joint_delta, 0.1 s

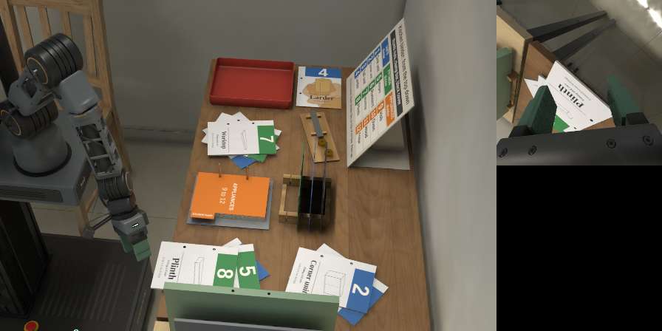R joints 33 30 134 48 -13 -127, 374 -240 79, 26 -37 -89, -63 63 -45, 65. Torso joints 521. Base. Camera 769 -1220 1464, -8 68 -73, 99 11 0

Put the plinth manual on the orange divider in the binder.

R484525532312356545490 B500500500
